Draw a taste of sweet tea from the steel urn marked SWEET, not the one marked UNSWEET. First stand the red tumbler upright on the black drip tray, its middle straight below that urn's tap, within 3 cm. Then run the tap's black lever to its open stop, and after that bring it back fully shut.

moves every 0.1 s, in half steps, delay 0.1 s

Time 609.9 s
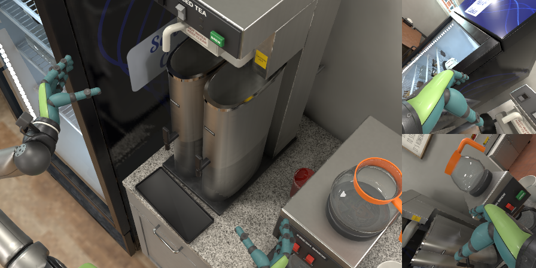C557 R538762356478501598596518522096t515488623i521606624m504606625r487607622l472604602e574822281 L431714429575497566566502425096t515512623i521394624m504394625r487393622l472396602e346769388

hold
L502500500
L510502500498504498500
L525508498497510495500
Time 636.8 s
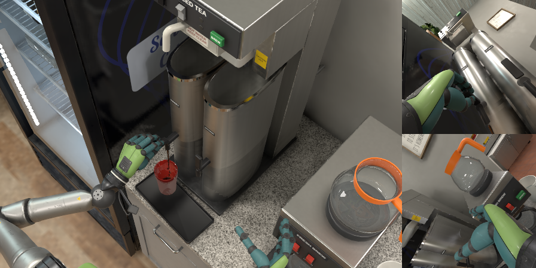C557 R538762357478501598596518522096t515488623i521606624m504606625r487607622l472604602e574822281 L471806440564532569478595476006t515464624i521444625m504442625r488448622l472446609e351832391

L508482510473498524500t502491497i500508497
L508482512473498526500i500507498
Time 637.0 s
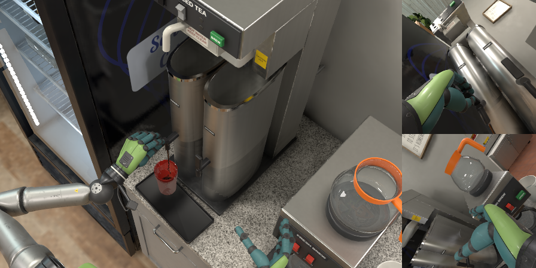C557 R538762356478501598596518521096t515488623i521606624m504606625r487607622l472604602e574822281 L471805441561545566470589467006t515465624i521444625m504443625r488448622l472446609e350819396

L510484514473498526500
L509484516473498526500
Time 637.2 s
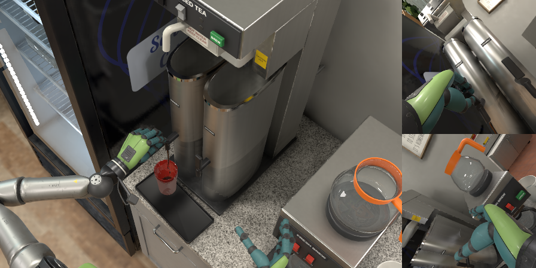C557 R538762356478501598596518521096t515488623i521606624m504606625r487607622l472604602e574822281 L472804442555557561462582458006t515465624i521444625m504443625r488448622l472446609e352814399

L511486516473500524500
L511488516473500524500
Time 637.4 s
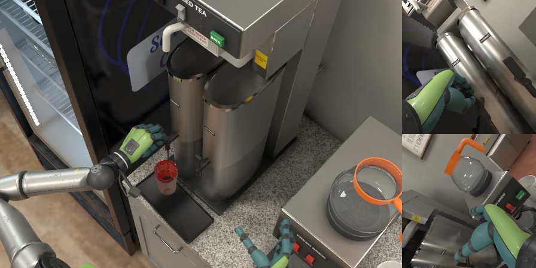C557 R538762356478501598596518521096t515488623i521606624m504606625r487607622l472604602e574822281 L473803443550568554454573450007t516465624i521444626m504443625r488448622l472446609e356814403

L513490519473500524500
L515492519475500524500
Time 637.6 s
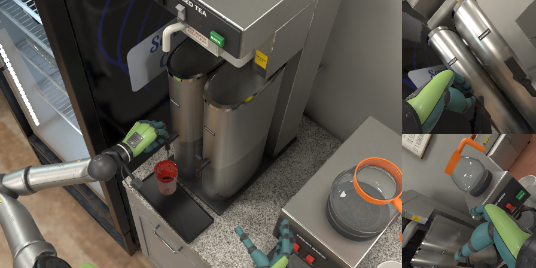C557 R538762356478501598596518521096t515488623i521606624m504606625r487607622l472604602e574822281 L475802444543577546448563443007t516465624i521444626m504443625r488448622l472446609e362816407

L513494519476500522500
L511496516478498518500
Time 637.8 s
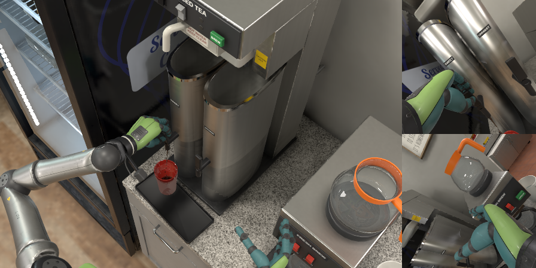C557 R538762356478501598596518521096t515488623i521606624m504606625r487607622l472604602e574822281 L476801445536585538442553438007t516465624i521444626m504443625r488448622l472446609e370817411

L510498514488498512500
L508500512495500505500
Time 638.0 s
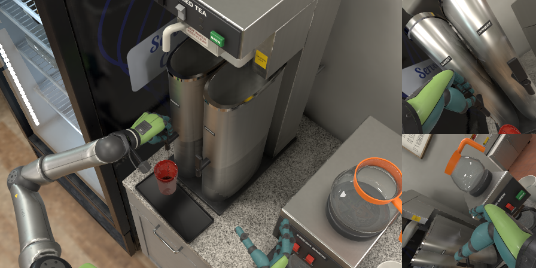C557 R538762356478501598596518521096t515488623i521606624m504606625r487607622l472604602e574822281 L477801446531589534440546435007t515465624i521444626m504443625r488448622l472446609e375816413

L506502509
L504502509
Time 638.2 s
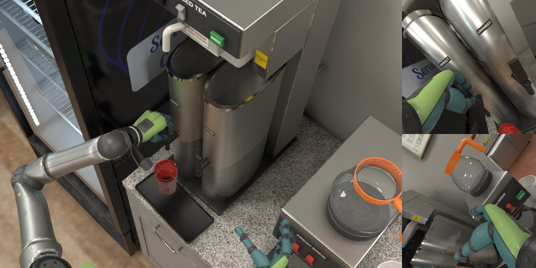C557 R538762356478501598596518522096t515488623i521606624m504606625r487607622l472604602e574822281 L477801446531589533439545435007t515466624i521444625m504443625r488448622l472446609e376816414

Lm500502499
L503504509
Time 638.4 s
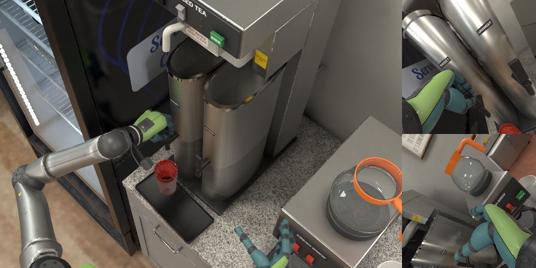C557 R538762356478501598596518522096t515488623i521606624m504606625r487607622l472604602e574822281 L477801447531589533439545435008t515467624i521445625m504444624r488448622l472446609e376816414

hold
hold
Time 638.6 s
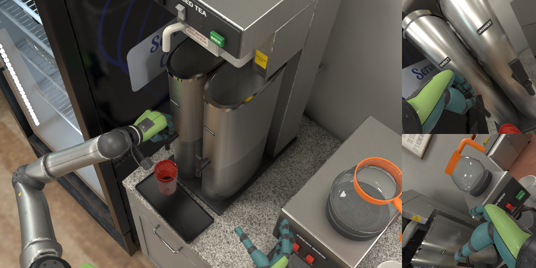C557 R538762356478501598596518522096t515488623i521606624m504606625r487607622l472604602e574822281 L477801447531589533439545435008t515467624i521445625m504444624r488448622l472446609e376816414

Lt501494499i500502499m500501500
Lt500499500i500499500m500499500
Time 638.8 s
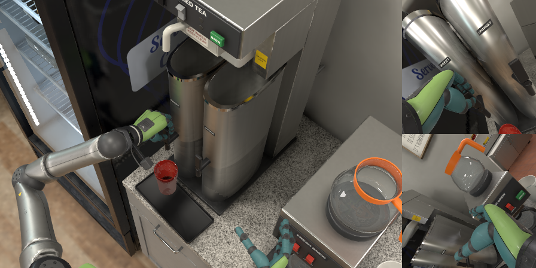C557 R538762356478501598596518522096t515488623i521606624m504606625r487607622l472604602e574822281 L477801447531589533439545435008t515468624i521445625m504444624r488448622l472446609e376816414

Lt500501500r500499500l500499500
Lt500501500i500498500m500498500r500498500l500498500
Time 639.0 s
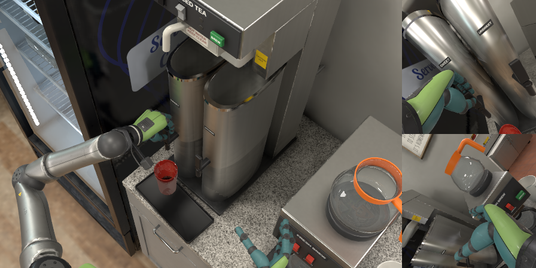C557 R538762356478501598596518522096t515488623i521606624m504606625r487607622l472604602e574822281 L478800447531589533439545435011t516470625i521444625m504443624r488448622l472446609e376816414

L503506505500498500500t500501499i500497500m500497500r500497500l500497500
L501506504t500501499i500497500m500497500r500496500l500496500
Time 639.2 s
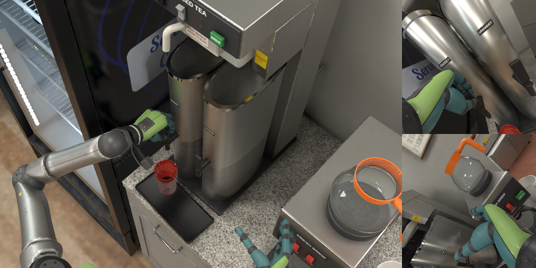C557 R538762356478501598596518521096t515488623i521606624m504606625r487607622l472604602e574822281 L478801447531589533439545435014t515472625i521443625m504442624r488447622l472444609e376816414

Lt500503499i500492500m500494500r500492500l500494500
Lm500495501r500493499l500490500
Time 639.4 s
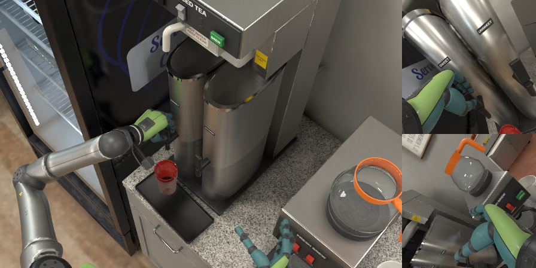C557 R538762356478501598596518522096t515488623i521606624m504606625r487607622l472604602e574822281 L478801447531589533439545434018t515473624i521440625m504439624r488443622l472441609e376817414

Lm500496501r500492500l500491500
Lr500494500
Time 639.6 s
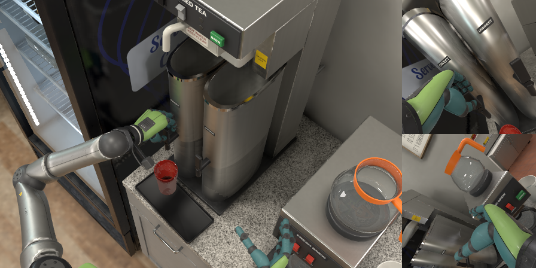C557 R538762356478501598596518522096t515488623i521606624m504606625r487607622l472604602e574822281 L478801448531589533440545434024t515474624i521436625m504436625r488438621l472434610e376817414

L498498498t500503500i500496500m500496500r500493500l500495500
L493492493
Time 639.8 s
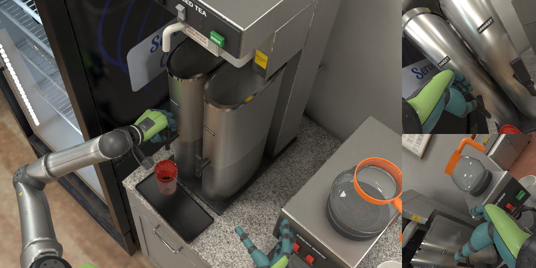C557 R538762357478501598596518522096t515488623i521606624m504606625r487607622l472604602e574822281 L478801447531589533440545434026t515475624i521434625m504434625r488434621l472431610e376817414

L492478490t500502501i500496500m500496500r500496500l500496500
L493462493t500500501
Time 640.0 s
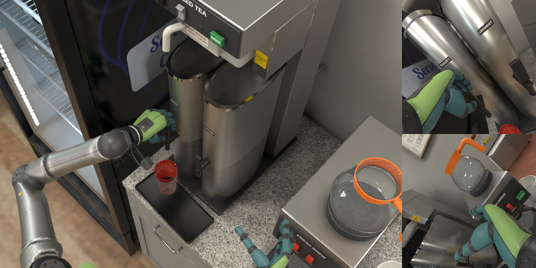C557 R538762356478501598596518522096t515488623i521606624m504606625r487607622l472604602e574822281 L477799446531589533440545434030t515477624i521432625m504432625r488431621l472429610e376816414

L486452485t500503500i500495500m500495500r500495500l500495500
L471448470t500503500
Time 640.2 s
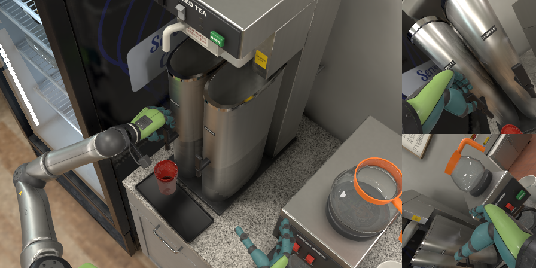C557 R539762357478501598596518522096t515488623i521606624m504606625r487607622l472604602e574822281 L475794445531589533440545434033t515477624i521430625m504430625r488429621l472427610e377814415

L454456453t500504500i500495500m500495500r500495500l500496500
L442468439t500508500i500492500m500492500r500492500l500492500
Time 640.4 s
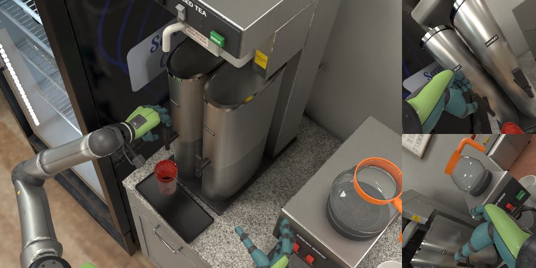C557 R538762356478501598596518522096t515488623i521606624m504606625r487607622l472604602e574822281 L470788440531589533440545434038t515480624i521426625m504427625r488426621l472424610e374811414

L435480431t500505500i500496500m500495500r500496500l500496500
L435492431t500508500i500492500m500492500r500492500l501494500e420466459
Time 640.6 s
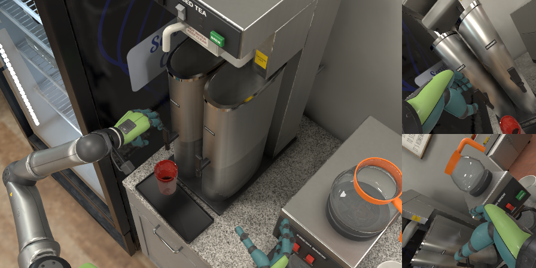C557 R538762357478501598596518522096t515488623i521606624m504606625r487607622l472604602e574822281 L463786432531589534440546434048t515484624i521422625m504421625r488421621l472419610e368808411

L447498444t500503500i500497500m500498500r500497500l501498500
L462500461t500507500i500493500m500493500r500493500l500493499
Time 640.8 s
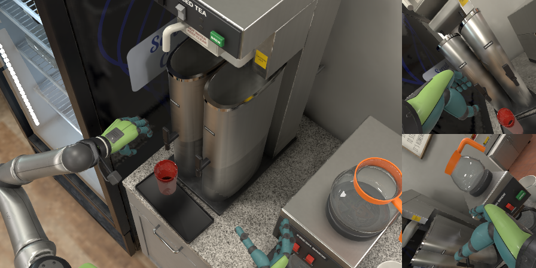C557 R538762356478501597596518522096t515488623i521606624m504606625r487607622l472604602e574822281 L457786426531589534440546434055t515488624i521418625m504418625r488418621l473417610e359805406

L480500478t500511500i500490500m500490500r500490500l500492499
Lt500515500i500485500m500485500r500485500l500489497
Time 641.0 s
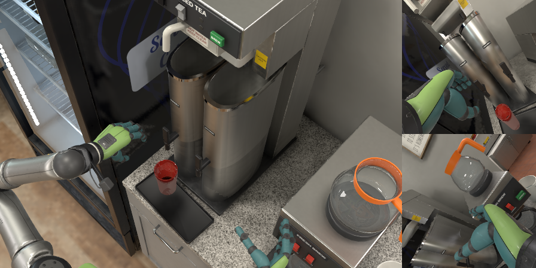C557 R538762356478501598596518522096t515488623i521606624m504606625r487607622l472604602e574822281 L454786423531589534440546434064t515493625i521413625m504413625r488413622l472411609e355802403

Lt500513500i500487500m500487500r500487500l500491497
Li500493500l500492497
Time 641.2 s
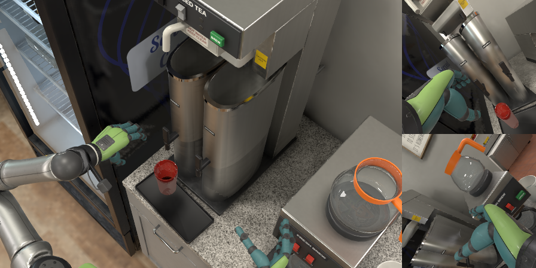C557 R538762356478501598596518522096t515488623i521606624m504606625r487607622l472604602e574822281 L454786423531589533440545434085t515503625i521403625m504404626r488403622l472405607e354802403

hold
hold
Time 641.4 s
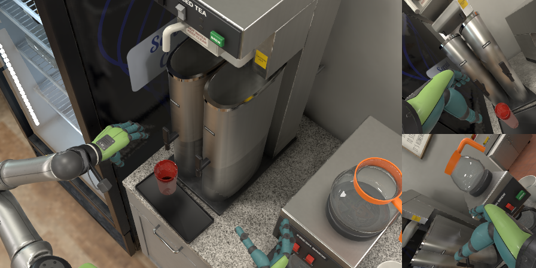C557 R538762356478501598596518522096t515488623i521606624m504606625r487607622l472604602e574822281 L454786423531589533440545434090t515506625i521401625m504401625r488400622l473402605e354802403

L500500500
hold
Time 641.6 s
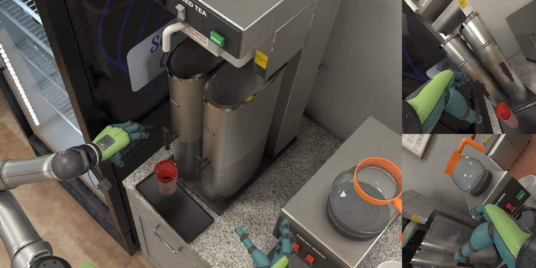C557 R538762356478501598596518522096t515488623i521606624m504606625r487607622l472604602e574822281 L454786423531589533440545434090t515506625i521401625m504401625r488400622l473402605e354802403

hold
hold
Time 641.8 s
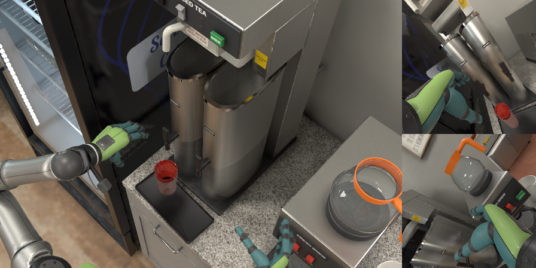C557 R538762356478501598596518522096t515488623i521606624m504606625r487607622l472604602e574822281 L454786423531589533440545434090t515506625i521401625m504401625r488400622l473402605e354802403

hold
hold
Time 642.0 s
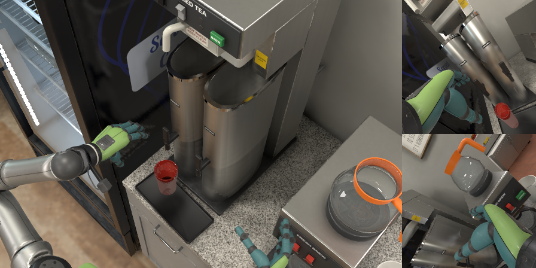C557 R538762356478501598596518522096t515488623i521606624m504606625r487607622l472604602e574822281 L454786423531589533440545434090t515506625i521401625m504401625r488400622l473402605e354802403

hold
hold
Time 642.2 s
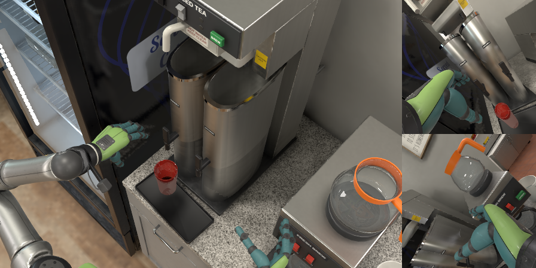C557 R538762356478501598596518522096t515488623i521606624m504606625r487607622l472604602e574822281 L454786423531589533440545434090t515506625i521401625m504401625r488400622l473402605e354802403

hold
hold
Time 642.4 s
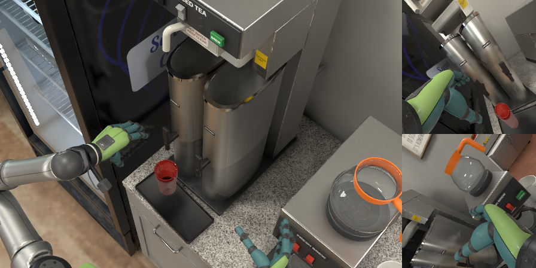C557 R538762356478501598596518522096t515488623i521606624m504606625r487607622l472604602e574822281 L454786423531589533440545434090t515506625i521401625m504401625r488400622l473402605e354802403

hold
hold
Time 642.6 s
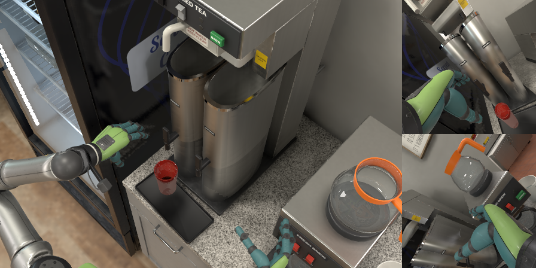C557 R538762356478501598596518522096t515488623i521606624m504606625r487607622l472604602e574822281 L454786423531589533440545434090t515506625i521401625m504401625r488400622l473402605e354802403

done
